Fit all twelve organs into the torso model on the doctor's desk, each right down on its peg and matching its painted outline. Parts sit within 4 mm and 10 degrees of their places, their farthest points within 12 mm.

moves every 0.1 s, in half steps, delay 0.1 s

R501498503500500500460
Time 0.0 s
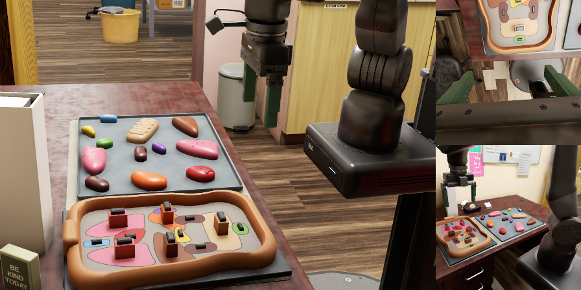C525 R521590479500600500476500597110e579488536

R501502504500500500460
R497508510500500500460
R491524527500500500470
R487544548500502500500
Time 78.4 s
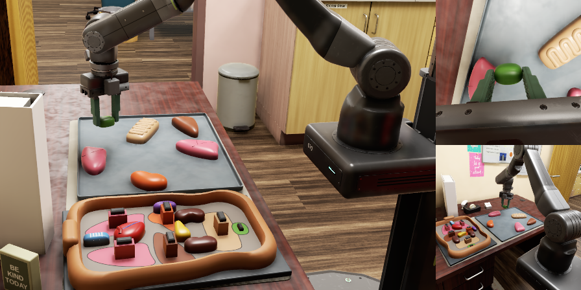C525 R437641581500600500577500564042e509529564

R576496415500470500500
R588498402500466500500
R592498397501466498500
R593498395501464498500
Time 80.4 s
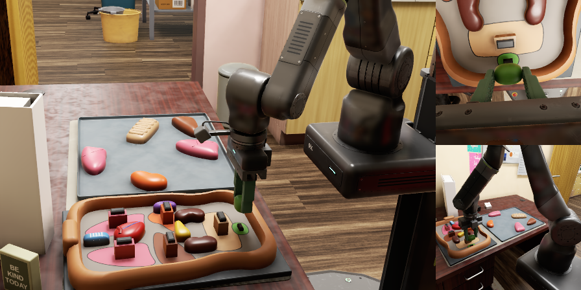C525 R518643489500600500477500597042e557504513

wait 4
R501500504
hold
hold
hold
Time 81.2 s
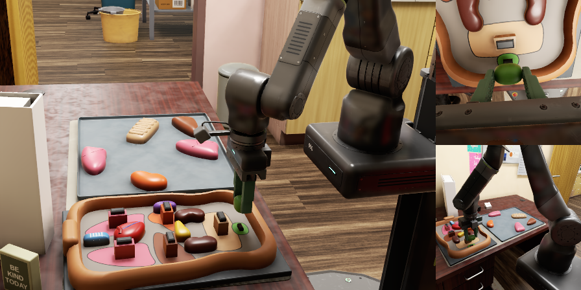C525 R518643489500600500477500597042e557504512

R501506503500498500500
R501516503
R500524500
R500528500
R501528503
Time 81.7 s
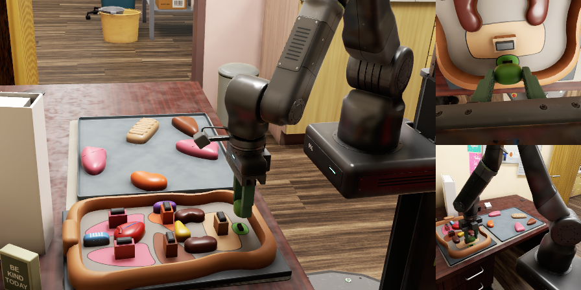C525 R518646489500600500476500597042e555506510

R501526503
R501524503
R502520501
R501520503
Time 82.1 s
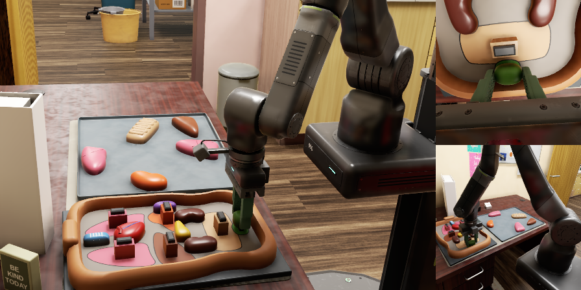C525 R518653489500600500476500597042e552510507

R501520503
R501514503
hold
hold
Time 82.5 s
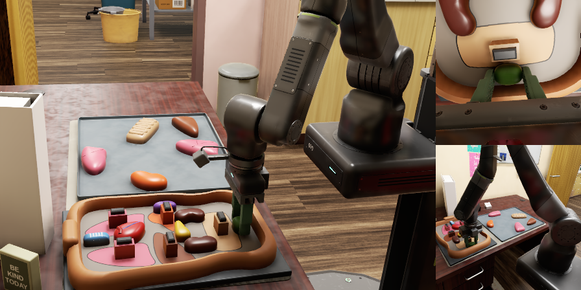C525 R518655489500600500476500597042e551512505

R501506503
R501502503500498500511
R501500503
hold
hold
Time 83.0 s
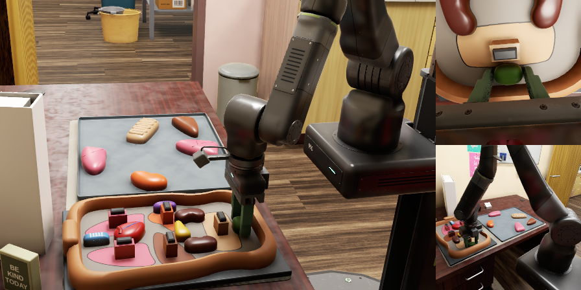C525 R518655489500600500475500597053e551512505

R499496502
R501486503
R501472503
R502452501
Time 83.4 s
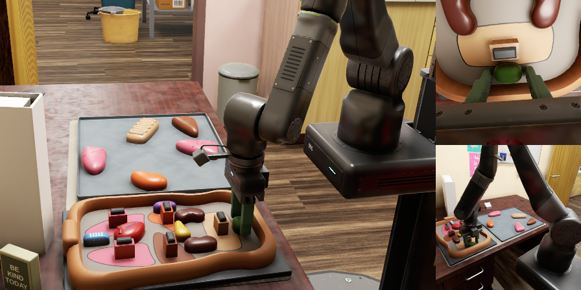C525 R518654489500600500475500597053e551511505

R501438503500502500525
R498448508500504500500
R493468517500506500500
R482486536500516500500
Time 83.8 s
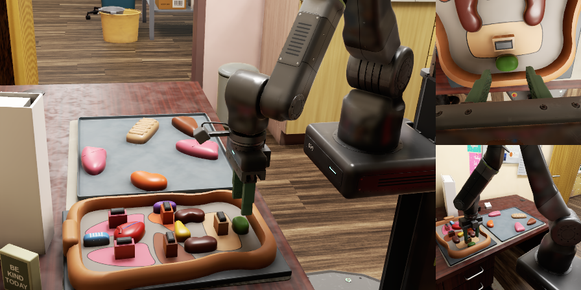C525 R517643490500600500477500597063e557504512

R470496560500530500500
R455498586500542500500
R447498605500552500500
R442500616500556500500
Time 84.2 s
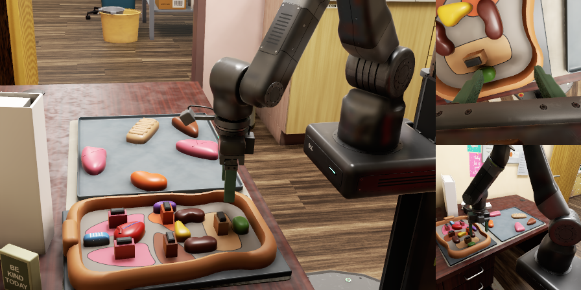C525 R511642502500600500497500600078e553502519

R438500619500558500500
R438500621502560501500
R438498621502560501500
R438498619502560501500
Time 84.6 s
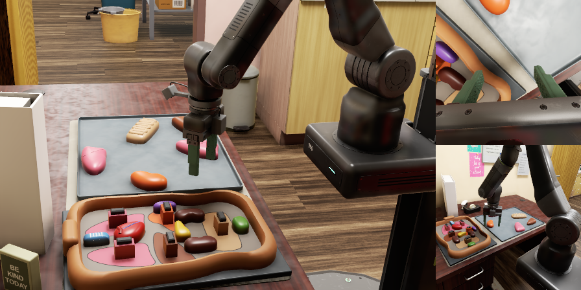C525 R496642530501600500545500589078e542503533

R438500619502560501500
R438500621502558501500
R438500621502558501500
R438498621502560501500
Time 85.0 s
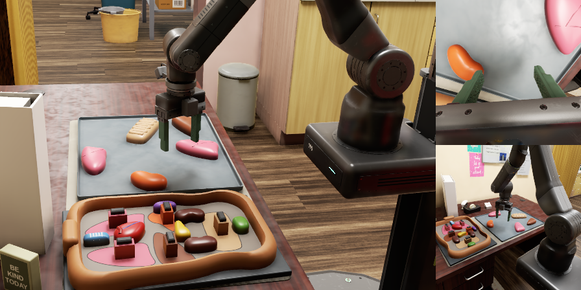C525 R482642557501600499580500561078e533505548

R438500619502560501500
R438502619501560503500
R439508617502558501500
R442518614502556501500
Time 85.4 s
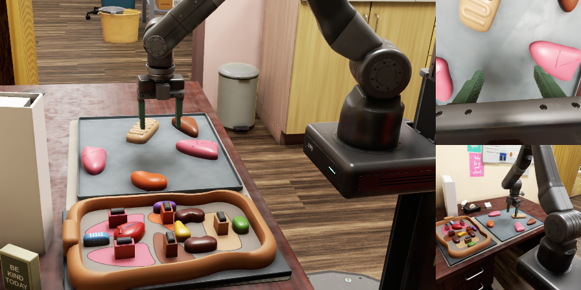C525 R469642583500600499598500519078e525511563

R445528606502554501500
R455532586502544501500
R466530565502532501500
R482520536501520503500
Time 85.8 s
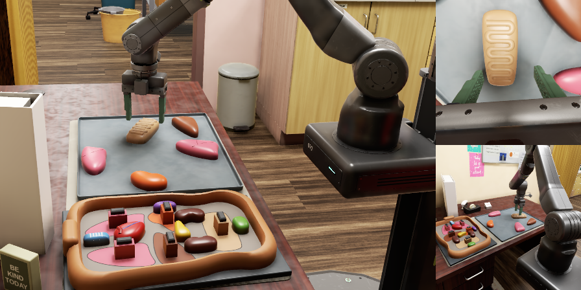C525 R457649604501600500598499482078e516521576

R493510517
R499502504500502500500
R500500500
hold
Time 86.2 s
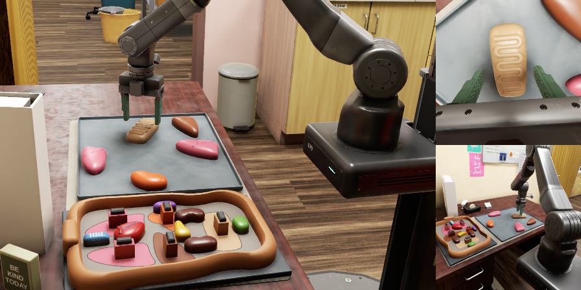C525 R455651608501600500597499476078e513525579

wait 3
R503498497
R504496495
hold
hold
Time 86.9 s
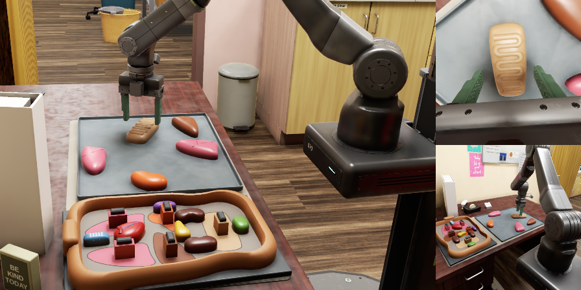C525 R456651607501600500597499476078e513525579

hold
R504514499501500503500
R506528500
R506532502
R504526501500502500500
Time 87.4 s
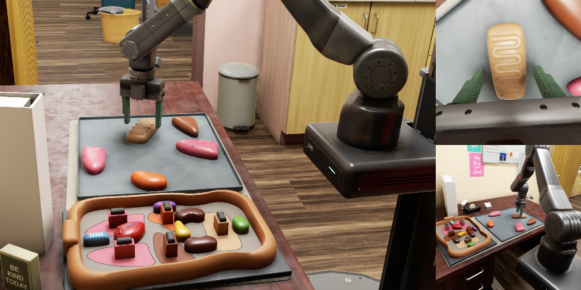C525 R456654607500600500597500476078e512527579

R503518499
R501510498
hold
hold
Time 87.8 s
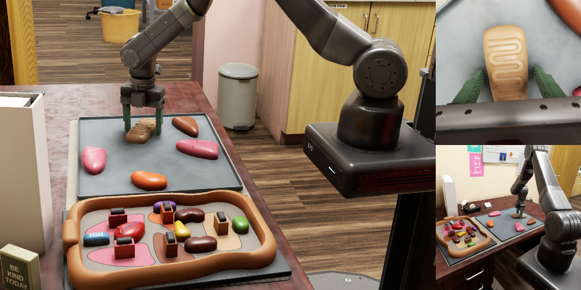C525 R456659608500600500597500475078e510530580

R502498501502500501460
R503498499500500500460
R503498499500500500460
hold
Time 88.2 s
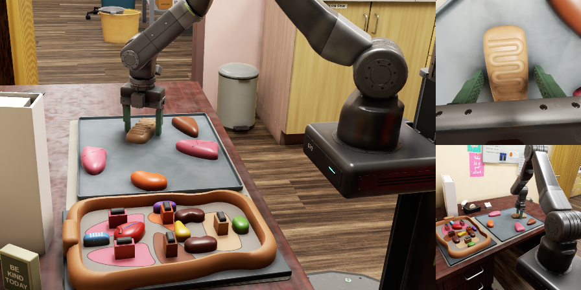C525 R456659608500600500597500475078e510530580

R503498499499500502460
R503498499499500502490
R503500499500500500490
R501500498500500500490
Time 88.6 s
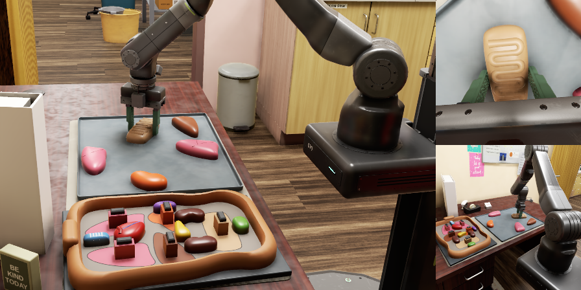C525 R456659608500600500597501475059e510529580

hold
hold
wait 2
R503490499
R503474499
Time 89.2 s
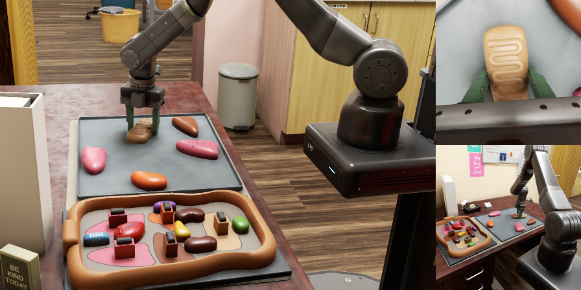C525 R456659608500600500597500475060e510530580

R503444499
R503420497
R508416488500498500500
R513430473500496500500
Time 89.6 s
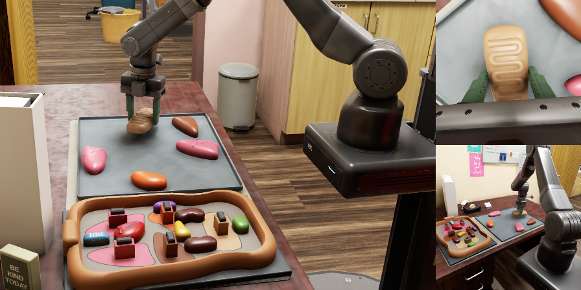C525 R456649608499600500597501475059e515523579

R524458447500494500500
R533482424500492500500
R542494402501488498500
R548496390500486500500
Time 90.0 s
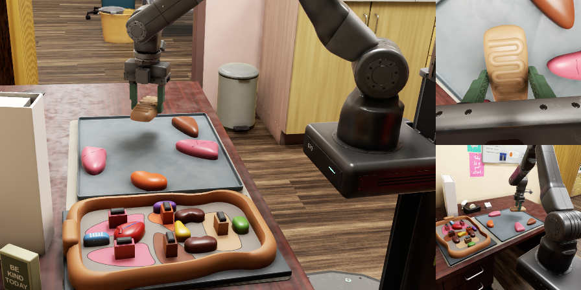C525 R461639597499600500598501479059e522514572

R552496384500488500500
R553498383500488500500
R553498383500486500500
R553498383498486499500
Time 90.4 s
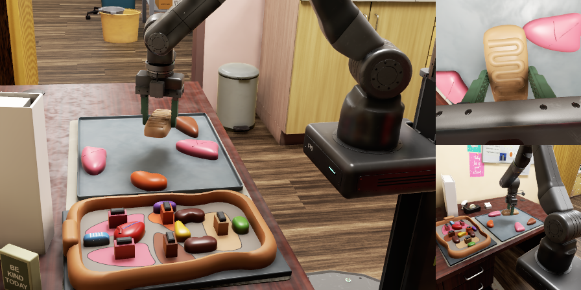C525 R470639575500600501599501488059e528508558

R552498384498486499500
R550498384500486500500
R551496382500486500500
R553498383498486499500
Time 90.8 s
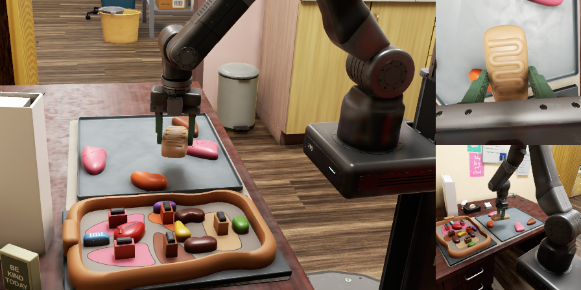C525 R483639547499600501600501500059e535504544

R552498384498486499500
R550498384498486499500
R551498382500486500500
R550498384500486500500
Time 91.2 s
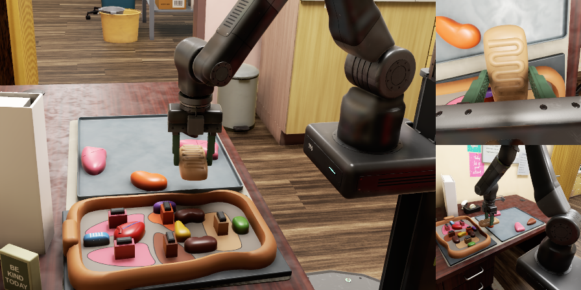C525 R494639521499600501599500510059e543503531

R549498388498488499500
R545498395498488499500
R537498413498490499500
R527498435498492499500
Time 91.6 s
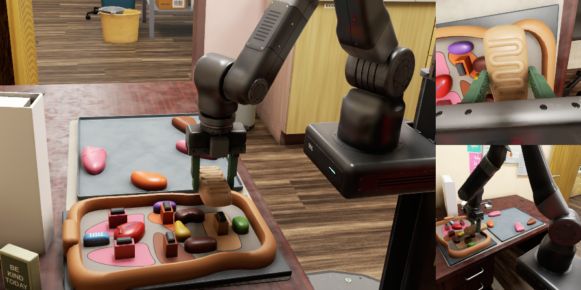C525 R504639496499600501598501520059e551504518

R516496463
R507496483500498500500
hold
R500498500
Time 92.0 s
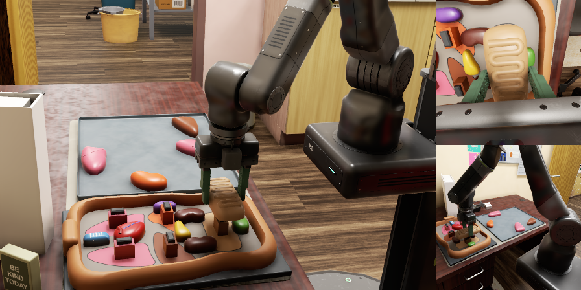C525 R508639486500600501597500524059e554505513

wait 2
R501496503
hold
R501496504
R500496506
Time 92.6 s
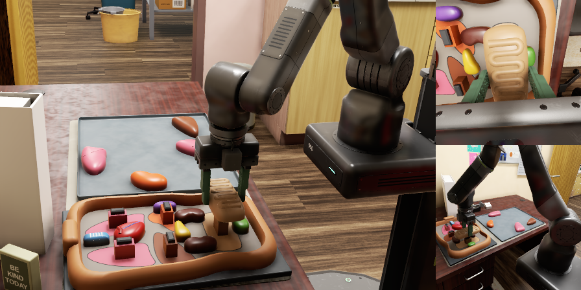C525 R508639486500600501597500524059e554505513

hold
hold
hold
R502506501
R502516501
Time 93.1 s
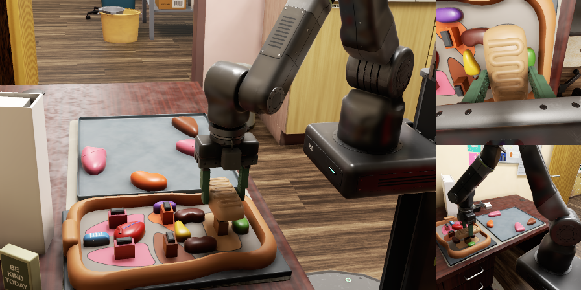C525 R508639487499600501597500524059e554505514

R500522500
R500524500498500499500
R501522503
R501518503
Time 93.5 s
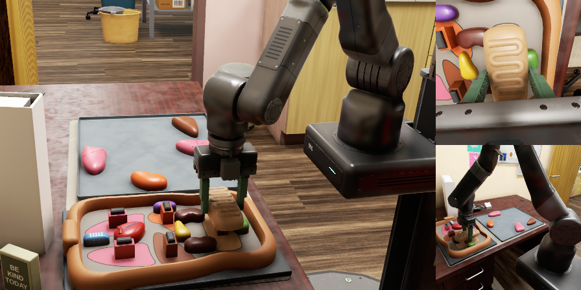C525 R508645486500600500597500524059e552507511

R501518503
R501518503
R503512503
R503510503
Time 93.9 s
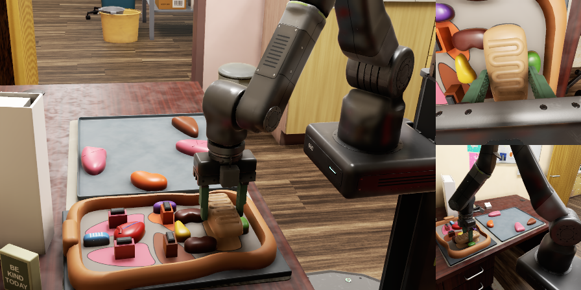C525 R508648486500600500597500524060e550510509

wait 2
R503504503
R503502503500500500511
hold
R503500503
hold
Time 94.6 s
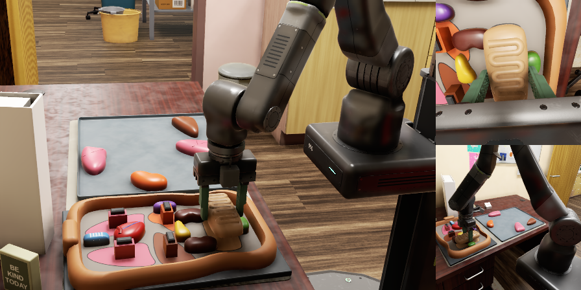C525 R508648486500600500597500524059e550510509

hold
hold
hold
R501488503
R501474503
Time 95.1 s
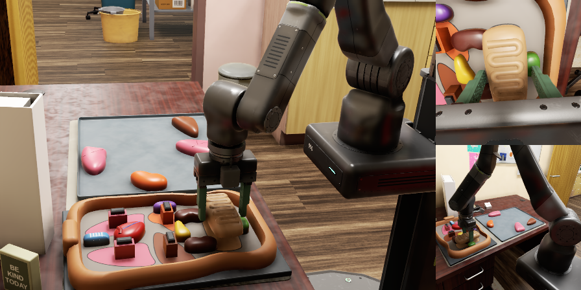C525 R508648487500600500597500524071e550510509

R501456503
R499448504500498500489
R492462512500494500500
R482482524500486500500
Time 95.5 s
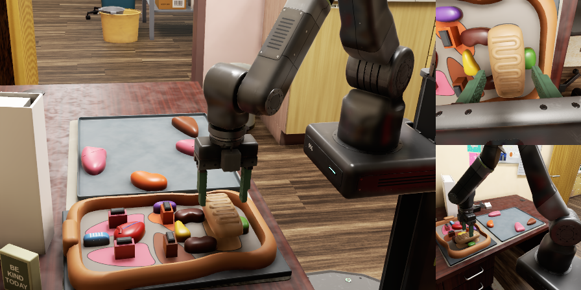C525 R508639487500600500597500525071e553505513

R464494545500474500500
R447498567500460500500
R432498585500448500500
R422500597500442500500
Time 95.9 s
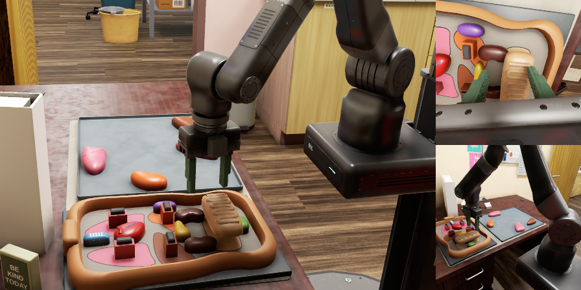C525 R499638498500600500588500548060e550504519

R419506602500438500500
R418516604500436500500
R419530600501438503500
R426542594501442503500
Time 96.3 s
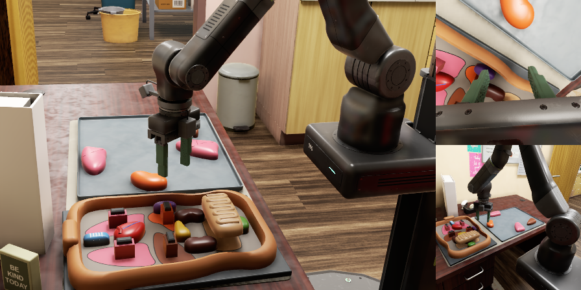C525 R480641520501600499557500582060e537507529

R440546575502452501500
R454542557500464500500
R474528534499478502500
R489514515501490503500
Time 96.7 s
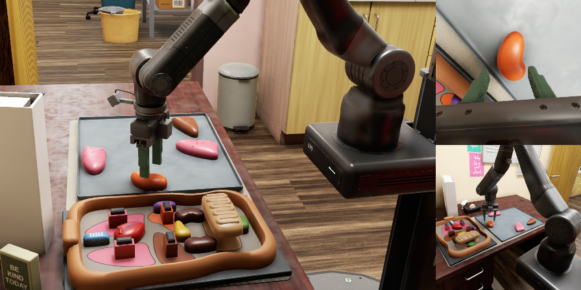C525 R468650535501600499528500596060e524516536

hold
R499500502
R502498501500500500500
R502498501
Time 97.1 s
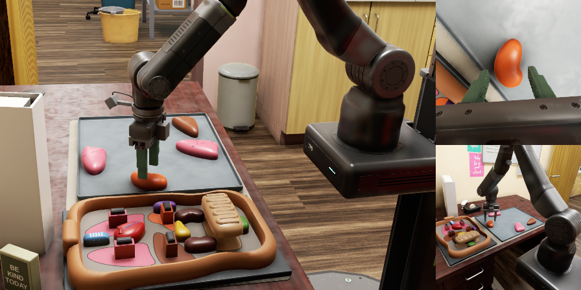C525 R467651536500600500526500597060e522518537

R502500501
R502514501
R502526501
R500530500
R500526500
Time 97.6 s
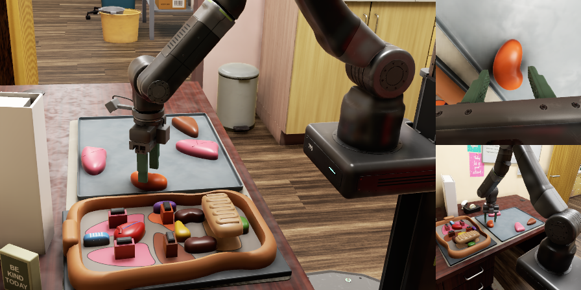C525 R467654536500600500526500597060e520519537

R502520501
R502510501
R502504501
hold
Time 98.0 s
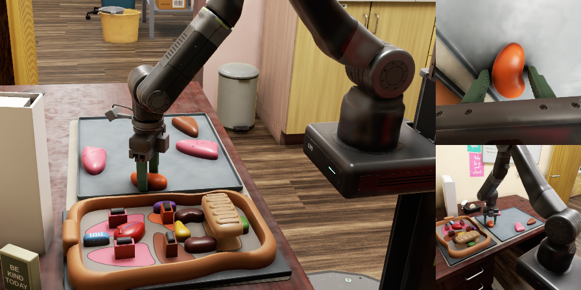C525 R467659536500600500526500597060e518522536

R502498501500500500460
R502498501500500500460
R502498501500500500460
hold
R502500501500500500460
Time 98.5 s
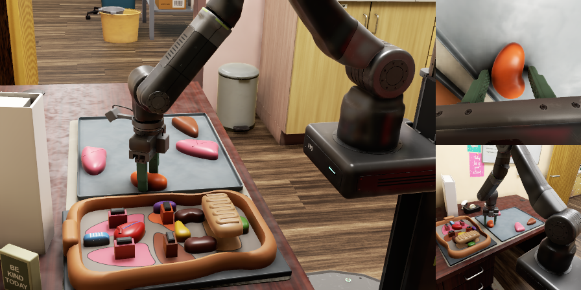C525 R467659536500600500526500597056e518522536

R502500501500500500490
R502500501500500500490
R502500501500500500490
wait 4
R500490500
R500476500
R502446501
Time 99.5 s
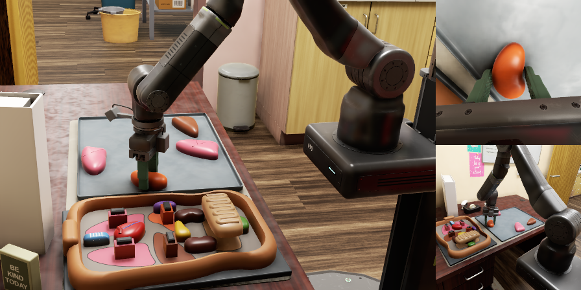C525 R467658536501600500526500597050e518522536

R503418499499498502500
R504410495499492502500
R505422491500482500500
R508450482501464498500
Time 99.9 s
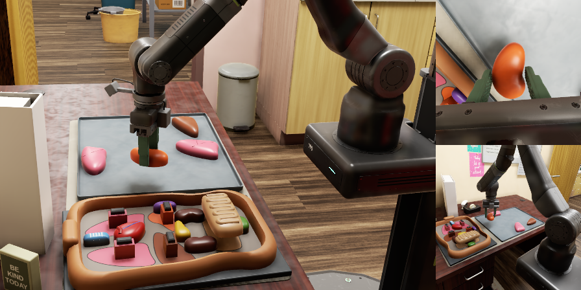C525 R468641536500600500521500598050e526513538

R511476472500446500500
R514492463500430500500
R516498457500418500500
R517498455500414500500
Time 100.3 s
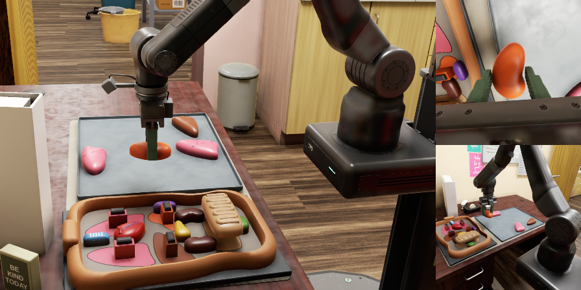C525 R470637529500600500477500597050e531509536

R517498455500414500500
R517498455500414500500
R517498455500412500500
R516498457500412500500
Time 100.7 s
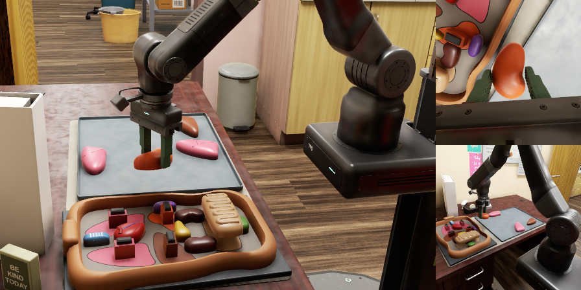C525 R473637519500600500422500563050e534509531

R516498457500412500500
R517498455500412500500
R517498455497414501500
R516500457497414501500
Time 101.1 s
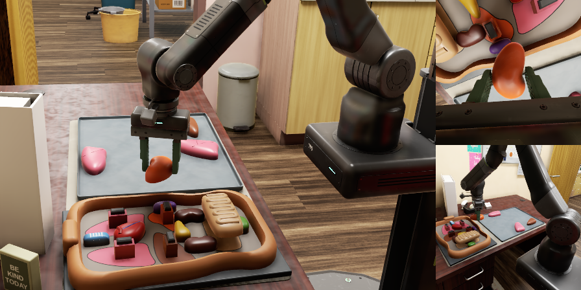C525 R477637509500600501400500500050e536509526

R518500457500412500500
R518502457500416500500
R515506461500422500500
R512508468500434500500
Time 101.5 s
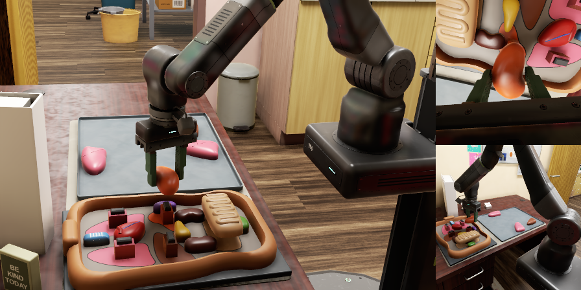C525 R480637500500600500416500446050e539510521

R510506476500450500500
R506502487500472500500
R504500495500486500500
hold
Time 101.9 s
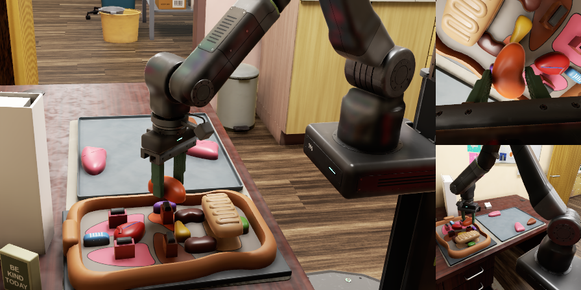C525 R481639494500600501442500418050e539511518

hold
hold
R501506503
R501516503497500501500
R501524503
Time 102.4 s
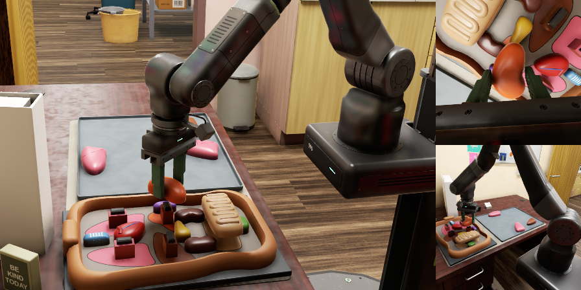C525 R481640494500600500444500417050e539512517

R501524503
R502522501
R502520501500498500500
R502520501
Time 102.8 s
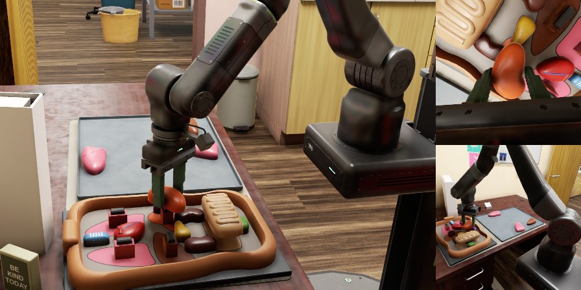C525 R481645494499600499444499417050e536514516

R501520503500500500500
R502514501
hold
hold
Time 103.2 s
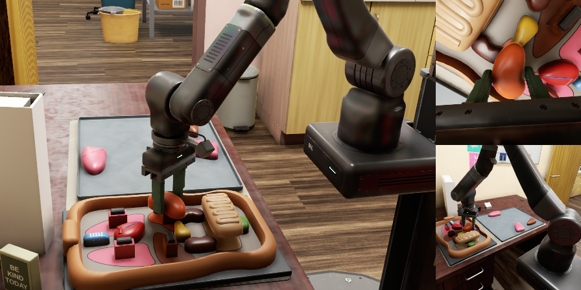C525 R481648494499600500444499417050e535516515

R501504503
R501502503500500500511
R501500503
hold
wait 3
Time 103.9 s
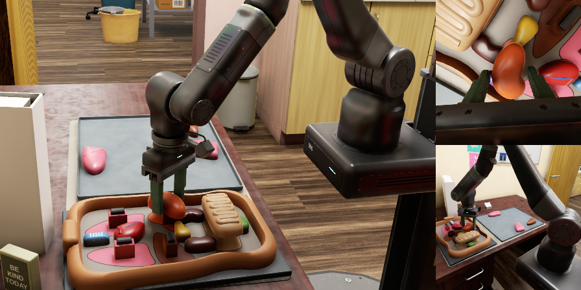C525 R481648494499600500444500417061e535516515

R501496503
R502486501
R502474501
R501458503
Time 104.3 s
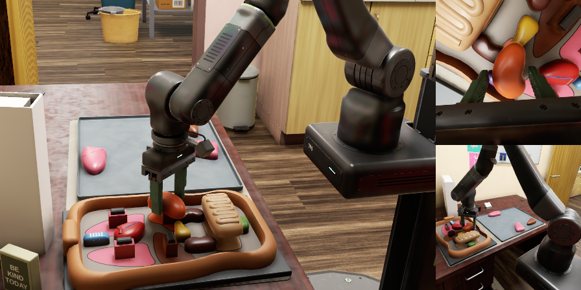C525 R481647494499600500444500417061e535516515

R503450505500500500513
R501460515500502500500
R503480530500504500500
R504494558500508500500
